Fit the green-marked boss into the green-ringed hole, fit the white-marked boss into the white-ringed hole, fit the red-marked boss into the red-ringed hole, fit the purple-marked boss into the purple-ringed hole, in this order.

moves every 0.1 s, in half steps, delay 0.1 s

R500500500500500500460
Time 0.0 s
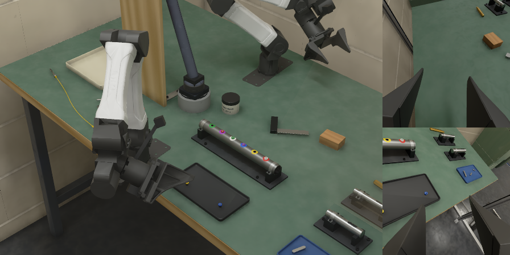C538 R496754533586550490525441423075 L608753663544552427410525463075

R501500504500498502460
R504500509497496505460
R508500522493492513500
R515500538487486522500
R522500552481478531500
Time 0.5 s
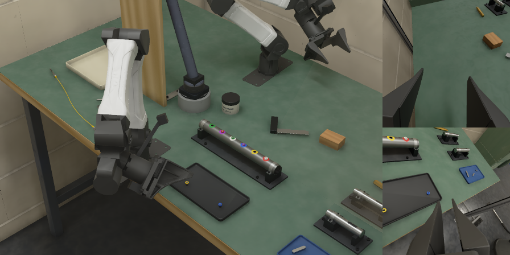C538 R497754536584554491531440426020 L608753663545551427411524462075

R526500561474470536500
R531502568474462537500
R534504572474458537500
R534506572474454536500
R532508574477450534500
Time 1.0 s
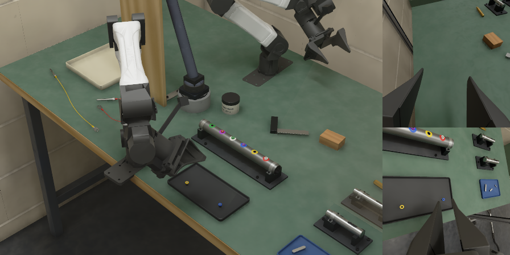C538 R505754552565576500568442456020 L608753663545551427411524462075

R530510574479444534500
R530512574481440535500
R532514572479438534500
R532516574478436536500
R532516572477436534500
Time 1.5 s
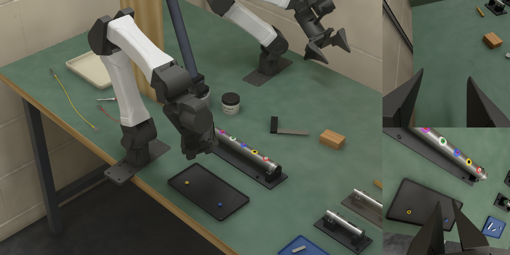C538 R511757567542590510591458499020 L608753663545551427411524462075

R534518572475434534500
R533518570473436531500
R531518570469438530500
R525518564470444525500
R521516555474454519500
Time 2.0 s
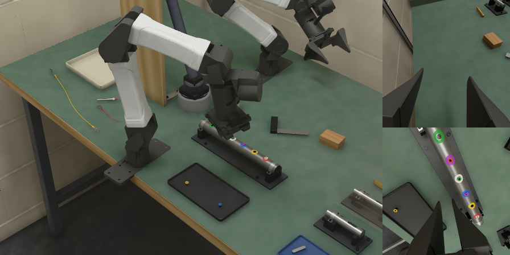C538 R519761584514599504585486552020 L608753663545551427411524462075

R514514540481468514500
R509508526488480510500
R503504515493490505500
hold
hold
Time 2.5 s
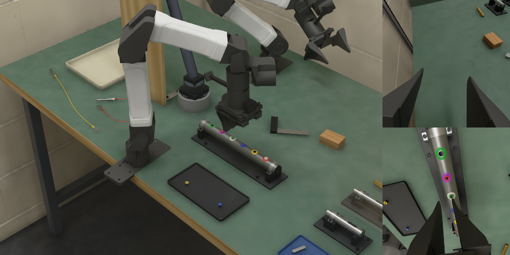C538 R521763591506600494573500569020 L608753663545551427411524462075

R500502500500500500500
R502504498
R505510497500498500500
R508516500500496502500
R510522500
R513524499498498502500
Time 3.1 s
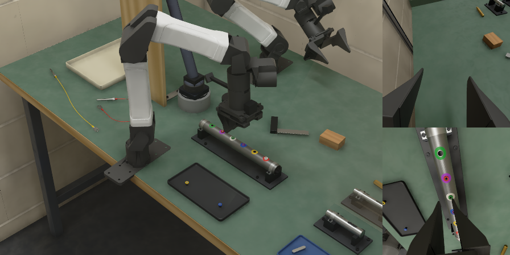C538 R522764591506600494572500570020 L608753663545551427411524462075

R511522498498496502500
R509516498
R506512499
hold
hold
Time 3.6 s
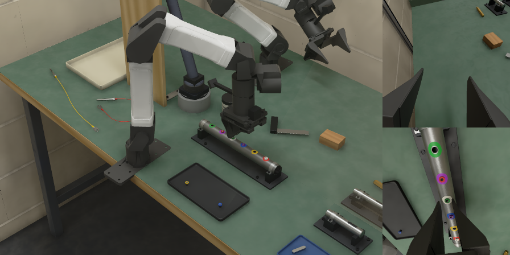C538 R525769591505600493570502571020 L608753663545551427411524462075

hold
R502506498500498500497
R502510498502498498493
R502510498
R502506500500500500500
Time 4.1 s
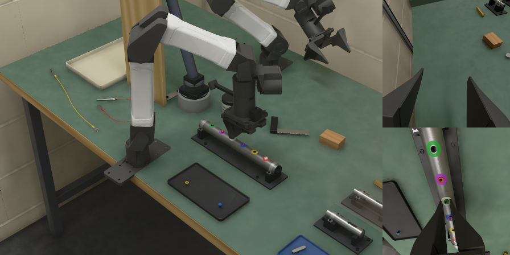C538 R525770591505600493570501571013 L608753663545551427411524462075

hold
R500502500500502500497
R500502498
R500504498500500500497
hold
R502504500500500500490
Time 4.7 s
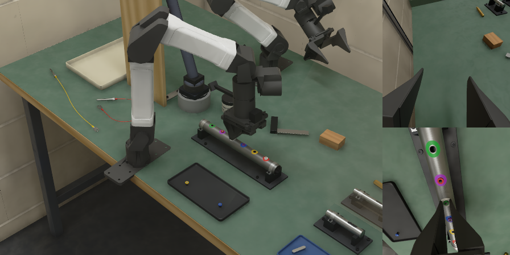C538 R525770591505600494570501571012 L608753663545551427411524462075

hold
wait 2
R502502500
R502498498500498500500
R502492498
R500486500
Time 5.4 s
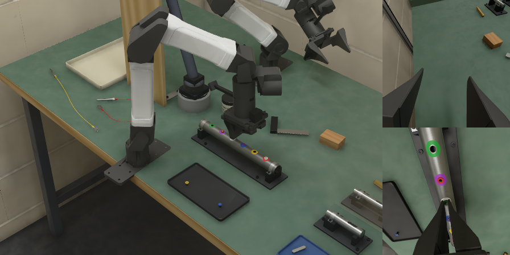C538 R525770591505600494570501571007 L608753663545551427411524462075

R498484502
R493484507
R484488517
R474490527
R466492536
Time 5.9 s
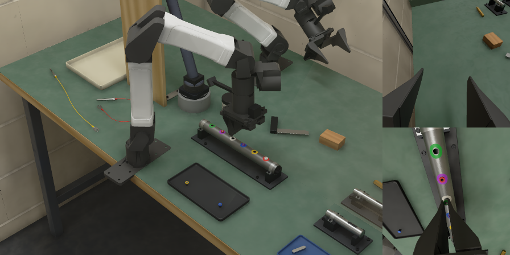C538 R524767592505600494569501572007 L608753663545551427411524462075

R461492539
R459496539
R460500537
R466506534
R475508530
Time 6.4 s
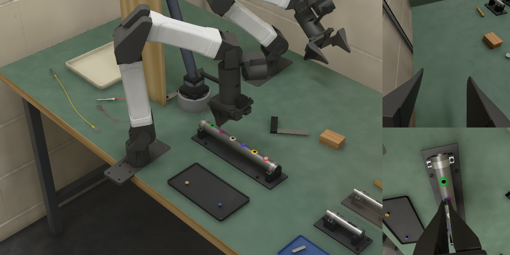C538 R515766601506600494569501572007 L608753663545551427411524462075

R483512521
R489512512
hold
hold
hold
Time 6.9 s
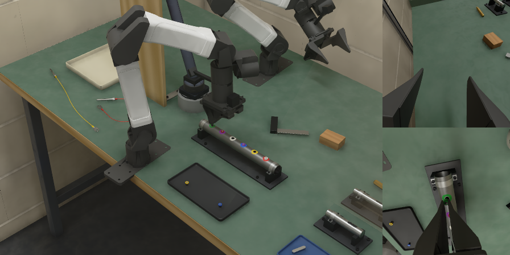C538 R511768605505600494569501572007 L608753663545551427411524462075

R502502500498502498500
R504504501496504497500
R504506501
R502506500
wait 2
R500502502
R499500504
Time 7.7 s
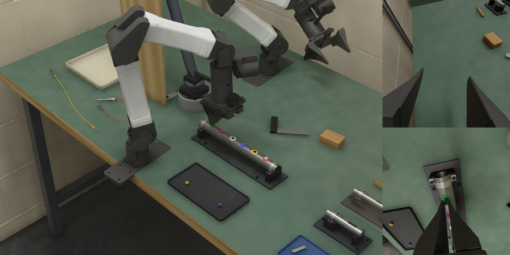C538 R511768605506600493570501571007 L608753663545551427411524462075

R499502506
hold
R500502502
R502504498
hold
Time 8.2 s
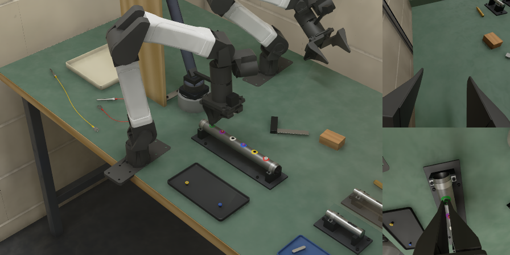C538 R511769606506599492570501571007 L608753663545551427411524462075

hold
hold
R500504500
R502506498
R502506500
R500506500500498500513
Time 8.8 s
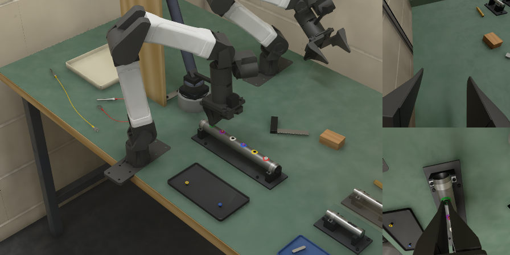C538 R511770605506600492571501571007 L608753663545551427411524462075

R500502500
R500500500500500500500
hold
hold
hold
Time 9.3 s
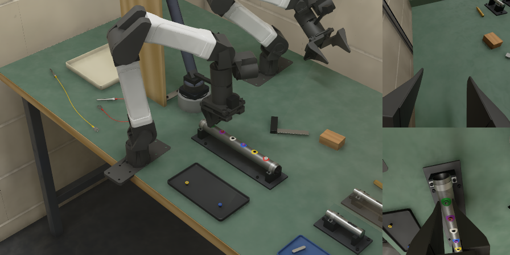C538 R511770606506600492570501571020 L608753663545551427411524462075

hold
hold
hold
hold
hold
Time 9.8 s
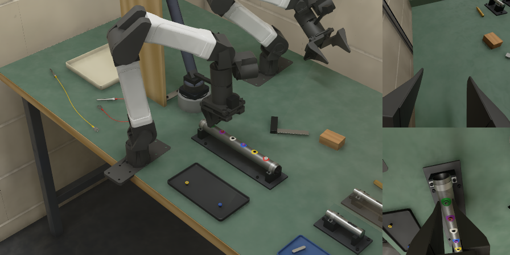C538 R511770606506600492570501571020 L608753663545551427411524462075

R500494500
R502488498
R506484493
R513482484
R529480469
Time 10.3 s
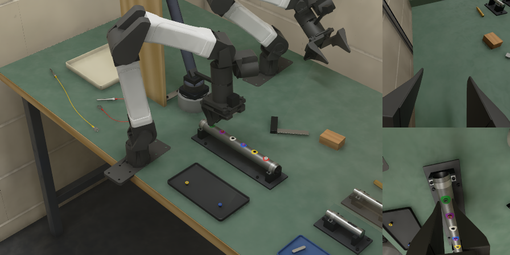C538 R512768605506600492570501571020 L608753663545551427411524462075

R542480456
R553482443
R558488436
R561492433
R561494433
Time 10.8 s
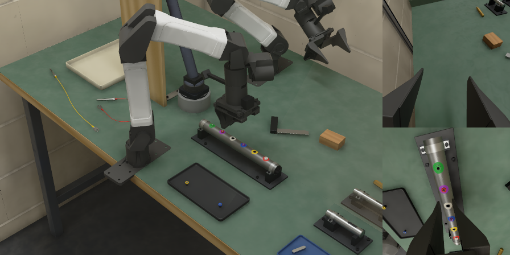C538 R522764595506600492571501571020 L608753663545551427411524462075

R563498431
R563502431502500502500
R561506431
R556510434
R551516441
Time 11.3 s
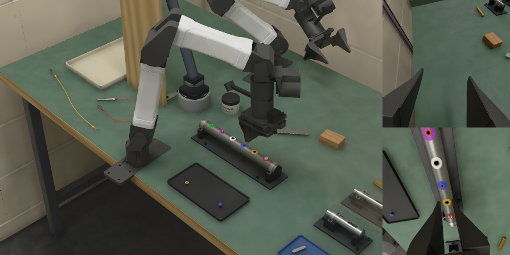C538 R537764579506600493571501571020 L608753663545551427411524462075

R545522452500498500500
R531522468
R521520480
R508512491500500500500
hold
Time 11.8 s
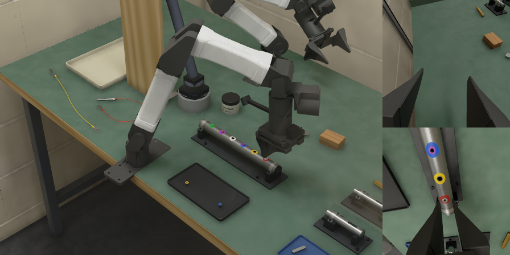C538 R546769569505600492570502571020 L608753663545551427411524462075

hold
hold
R498506500502500500497
R494510501502500500492
R494510501502500500500
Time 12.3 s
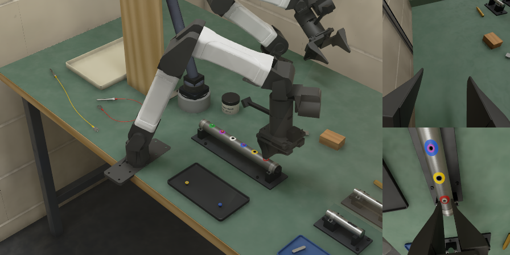C538 R546769569505600493570501571013 L608753663545551427411524462075

hold
R500504500
hold
R500500500500500500497
R500502500
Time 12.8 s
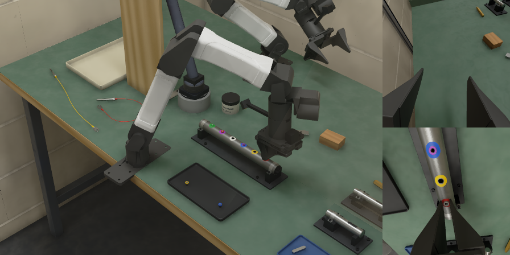C538 R545771569505600493571501571010 L608753663545551427411524462075

R500502500500500500490
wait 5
R500498502
R500492502
R498486500
R498484502
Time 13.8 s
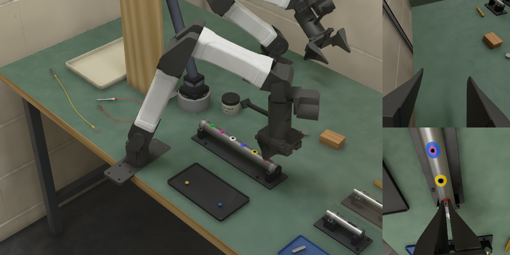C538 R545770569505600493571501571007 L608753663545551427411524462075

R494484507
R488486510
R479486520
R471488533500500498500
R462488543
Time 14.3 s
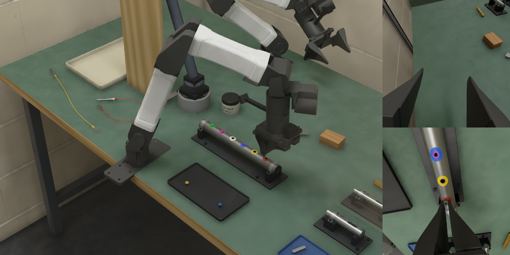C538 R543767571505600493571501571007 L608753663545551427411524462075

R458490546
R455492550
R457494550
R457498550
R457504548
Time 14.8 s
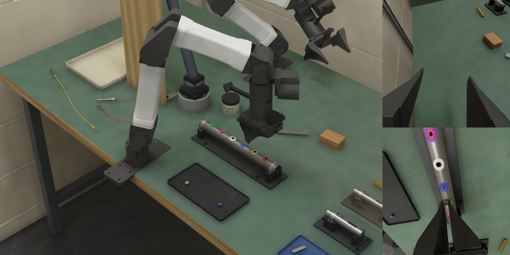C538 R534764582506600494571501571007 L608753663545551427411524462075

R461508541
R468510534
R479512524
R487512514
R494508507
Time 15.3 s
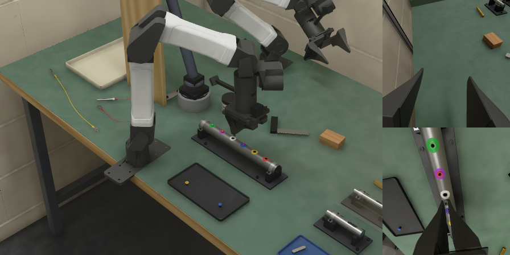C538 R525766591506600494571501571007 L608753663545551427411524462075

hold
hold
hold
R501504496501500496500
R503508495
R503510496503500496500
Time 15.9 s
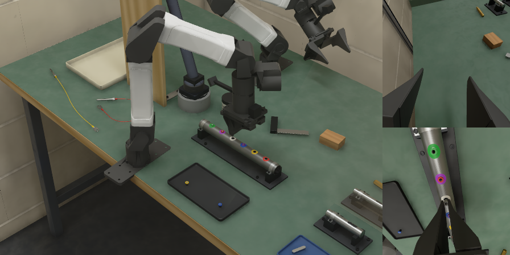C538 R525767592506600494571500571007 L608753663545552427411524462075

R503510496
hold
hold
hold
R502504500
R502508500
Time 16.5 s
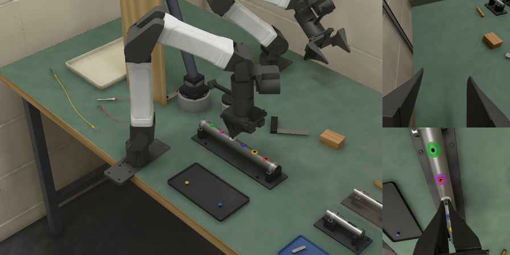C538 R525769591507600495571498571007 L608753663545551427411524462075

R502508500
R502506500500500500513
hold
R502498500
hold
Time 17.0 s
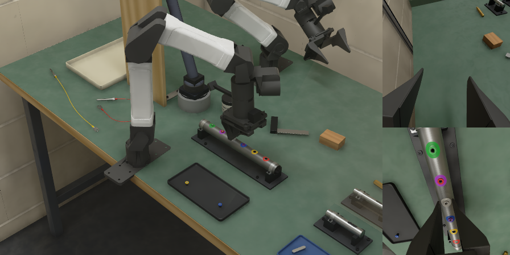C538 R525770591507600495571499571020 L608753663545551427411524462075

hold
hold
R500494500
R500488500
R497486504
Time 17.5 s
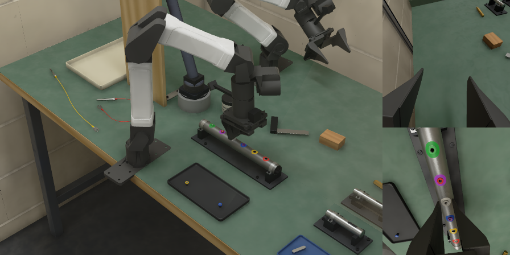C538 R525770591507600495571498571020 L608753663545551427411524462075

R494486507
R487488512498500500500
R480490516498500502500
R478494520
R477498522
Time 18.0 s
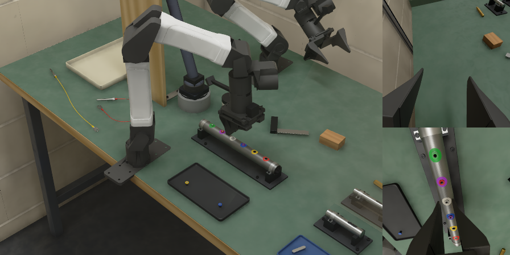C538 R523767593507600494570499571020 L608753663545551427411524462075

R481504523498500502500
R483508521
R489512516
R492514509
R497510504
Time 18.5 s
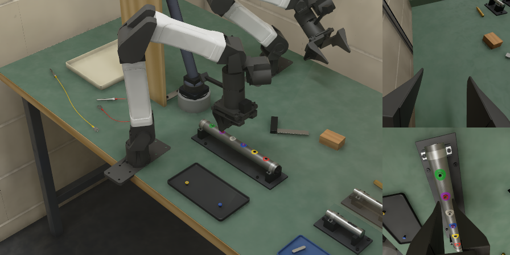C538 R519768598506600493570501571020 L608753663545552427411524462075

hold
hold
hold
R500504500498500500497
R500506500
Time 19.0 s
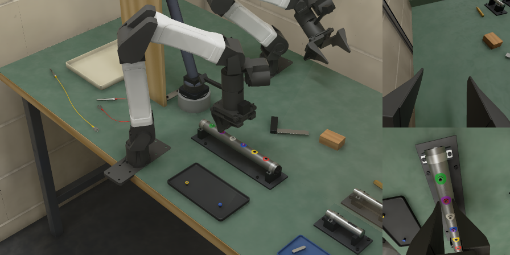C538 R518769598506600493570501571019 L608753663545552427411524462075

R500506500500500500495
R500506500
R500504500
hold
hold
R500502500500500500497
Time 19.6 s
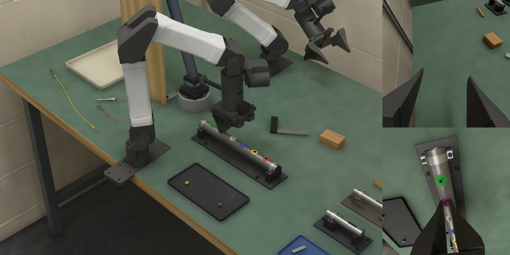C538 R518770598506600493570501571012 L608753663545552427411524462075

hold
R500502500500500500495
hold
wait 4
R500498500
R500492500
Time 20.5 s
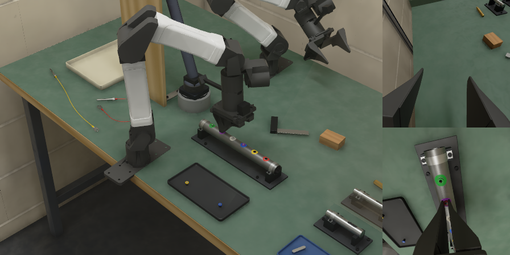C538 R518770598506600493570501571008 L608753663545552427411524462075

R500486500
R500482500
R503482495
R510484490
R521486476
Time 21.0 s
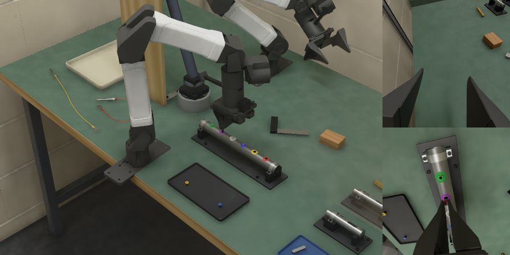C538 R518767598506600493571501571008 L608753663545552427411524462075

R532488464
R540488453
R547490450
R550492447
R550496445
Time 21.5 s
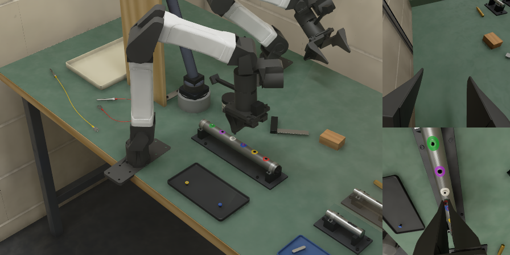C538 R527764589506600493571501571008 L608753663545552427411524462075

R548498445
R548500445
R546504444
R546506446
R540508453
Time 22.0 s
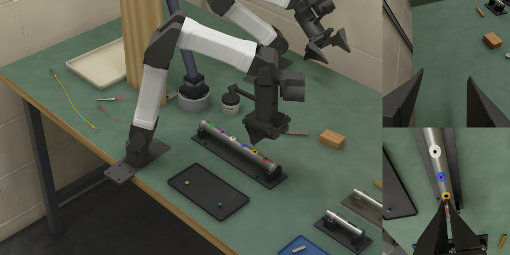C538 R539764576506600493571501571008 L608753663545552427411524462075

R537510461
R524512472
R516512483
R506508493
R504506499500500500500
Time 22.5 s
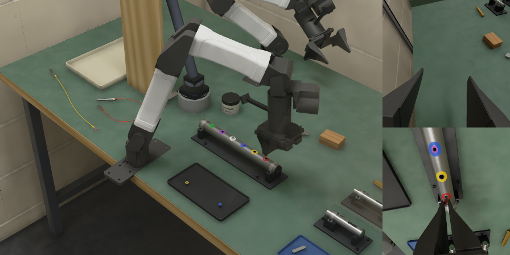C538 R545767569506600493571501571008 L608753663545552427411524462075

R502502500
hold
hold
R499508504
R499516506502500502500
R500516502
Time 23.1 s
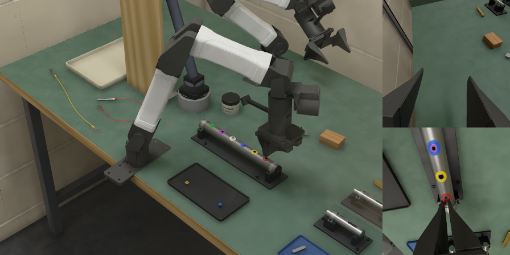C538 R545768569505600493571501571008 L608753663545552427411524462075

R500512500
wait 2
R502504502
R503502505
hold
R504502503500500500500
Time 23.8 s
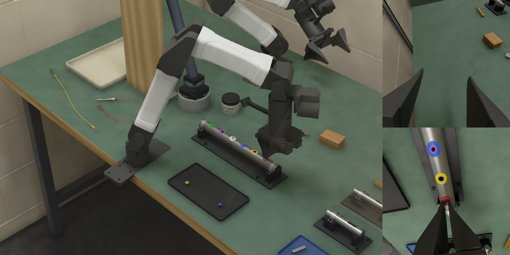C538 R545769569505600493571502571008 L608753663545552427411524462075

R502502500
R500502498
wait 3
R500506500
R500508500
R500508502
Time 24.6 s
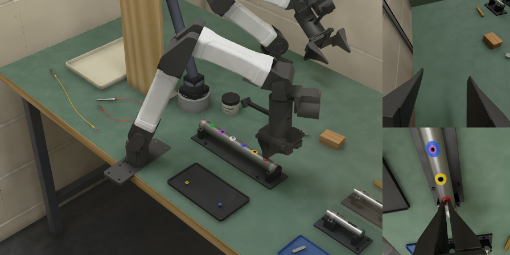C538 R545770569505600493571502571008 L608753663545552427411524462075

R500506502500500500513
hold
R500500500
hold
hold
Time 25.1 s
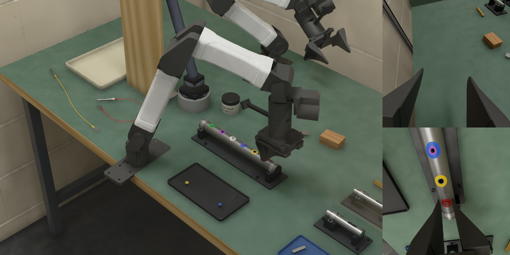C538 R545771569504600493571502571021 L608753663545552427411524462075

hold
hold
hold
R500494500
R500488502
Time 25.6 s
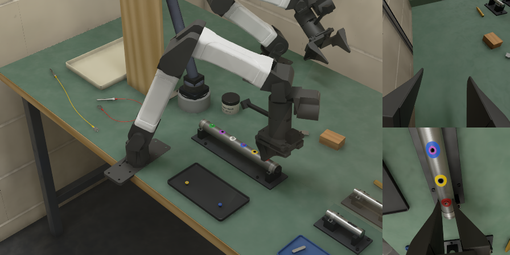C538 R545770569505600493571502571021 L608753663545552427411524462075

R497484505
R492484509
R484486519
R476488528
R468490534
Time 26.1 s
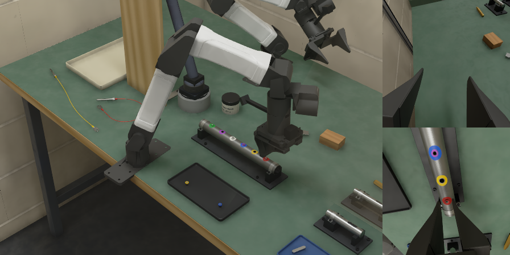C538 R544767571505600493571502571021 L608753663545552427411524462075

R466492538
R463498539
R465502540500500498500
R468508534
R472510529
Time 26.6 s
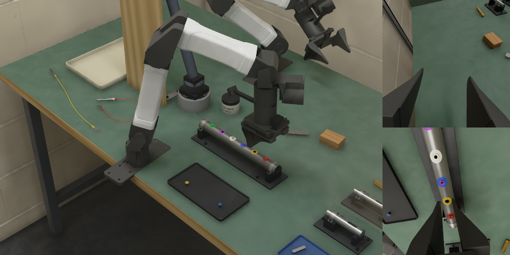C538 R536766579505600493571501571021 L608753663545552427411524462075

R479514520
R487514514
R494510507
hold
hold
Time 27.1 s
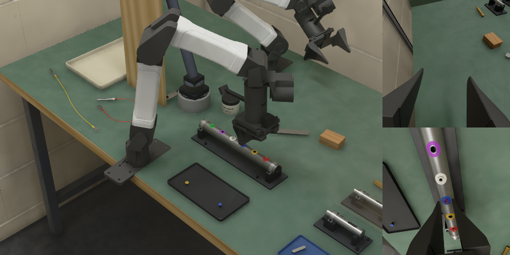C538 R532769584505600493570501571021 L608753663545552427411524462075

hold
R502504498498500500497
R502506498
R502508498500500500495
R500508498
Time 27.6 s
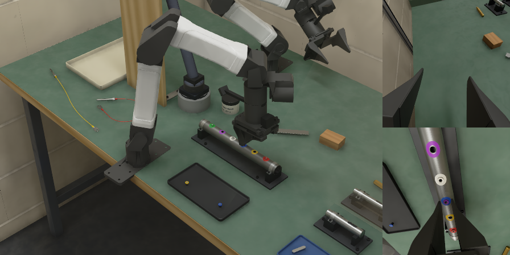C538 R532770584505600493570501571013 L608753663545552427411524462075

hold
hold
hold
R500500500500500500497
hold
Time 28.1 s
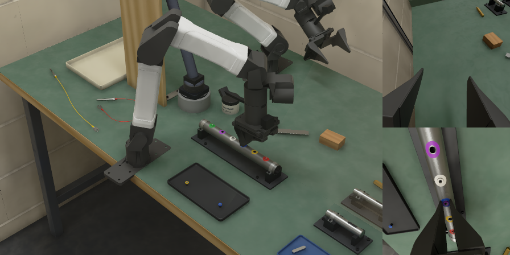C538 R532770584505600493570501571011 L608753663545552427411524462075

hold
R500502500500500500490
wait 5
R500498500
R500492502
R500488500
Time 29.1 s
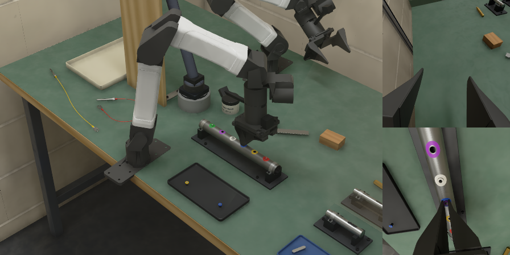C538 R532770584505600493570501571007 L608753663545552427411524462075

R500484500
R497484505
R492486511
R482488519
R472490525
